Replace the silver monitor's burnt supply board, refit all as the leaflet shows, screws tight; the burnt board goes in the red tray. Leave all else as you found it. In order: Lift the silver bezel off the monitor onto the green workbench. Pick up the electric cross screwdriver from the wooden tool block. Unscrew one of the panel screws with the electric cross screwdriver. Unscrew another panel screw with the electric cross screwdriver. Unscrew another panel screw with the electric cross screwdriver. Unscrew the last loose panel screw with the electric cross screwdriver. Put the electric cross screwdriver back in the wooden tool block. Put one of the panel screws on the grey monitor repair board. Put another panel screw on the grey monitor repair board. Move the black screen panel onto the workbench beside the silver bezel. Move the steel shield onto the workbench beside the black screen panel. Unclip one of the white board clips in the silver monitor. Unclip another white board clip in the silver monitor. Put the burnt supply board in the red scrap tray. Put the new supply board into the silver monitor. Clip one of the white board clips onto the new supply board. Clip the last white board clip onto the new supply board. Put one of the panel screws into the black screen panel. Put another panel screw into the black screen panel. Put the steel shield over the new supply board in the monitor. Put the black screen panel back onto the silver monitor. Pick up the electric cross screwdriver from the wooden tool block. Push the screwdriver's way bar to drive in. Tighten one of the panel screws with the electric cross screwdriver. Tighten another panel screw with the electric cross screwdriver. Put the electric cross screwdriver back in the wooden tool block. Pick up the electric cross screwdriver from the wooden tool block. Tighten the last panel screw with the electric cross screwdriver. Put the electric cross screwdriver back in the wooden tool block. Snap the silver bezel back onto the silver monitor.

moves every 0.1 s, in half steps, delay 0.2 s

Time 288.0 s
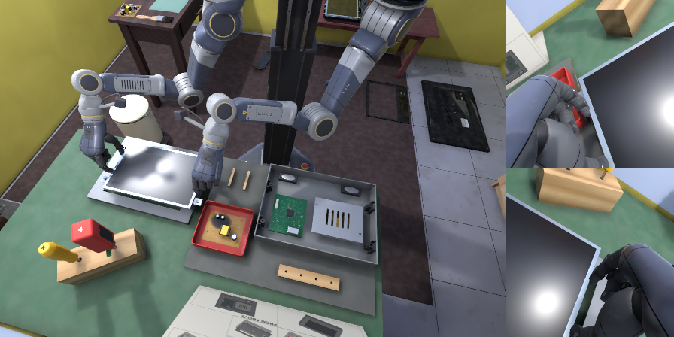C560 R395663349516599496477500403034t514513624i515580625m506544574r490540566l479539559e445652416 L465663333486599502521501598034t514487624i516420626m506456575r490460566l479461560e551643374

R621500471 L584494487t515497500
R620502472 L584496487i502502500
R620502472t512503500 L584496487
R620500472 L584496487
R621500471501494496500 L584496487
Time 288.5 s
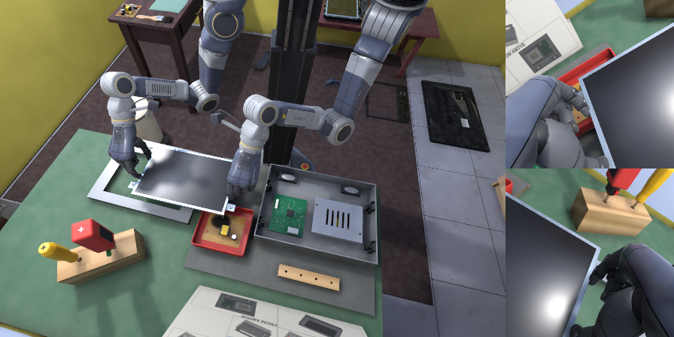C560 R421660343516599495478499402034t514513624i515580625m506544574r490540566l479539559e458658415 L491660327485599503521501598034t514487624i515420625m506456575r490460566l479461560e567652377

R621500471t513502500 L584498485t516497500
R621500471i503497500 L584498485499502503500
R622498473 L584498487
R622498473t513503500i503497501 L584496487i503502500
R620500474 L584496485t516497499
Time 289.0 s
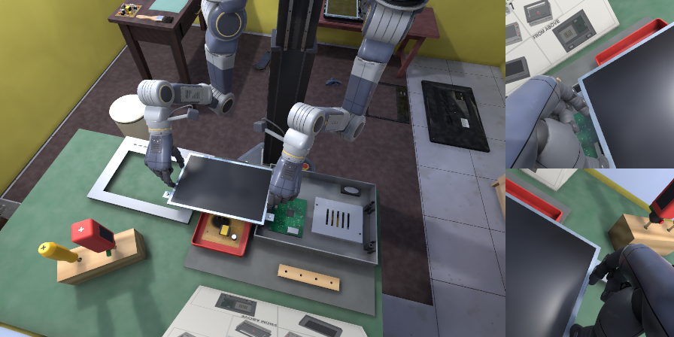C560 R448661336516599496478500402034t514513624i516581625m506544574r490540566l479539559e471661415 L518660320485599502521501598034t514487625i515420625m506456575r490460566l479461560e580657386

R621500476t514503500e497500499 L584498485
R621500476 L584500485501502502500
R621500476499496496500 L582498485
R621500476 L582498485t516496499
R621500476i502496500 L581500484
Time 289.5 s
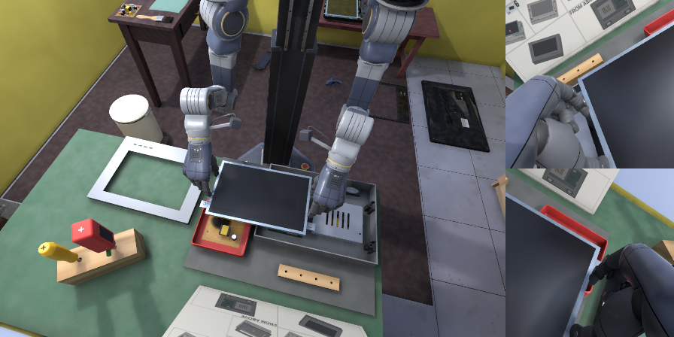C560 R475660329516599496479499402034t514513625i516581626m506544574r490540566l479539559e473661415 L545660314485599502521501598034t515487624i515420625m506456575r490460566l479461560e586660392

R619500476499496496500 L581500484
R620500478t515503499i502497499 L581500484i504503500
R614500480499496496500i503497499e476478415 L577500485
R595508485e490482436 L556508490
R569518490t516503500e502490463 L530518496t516497500
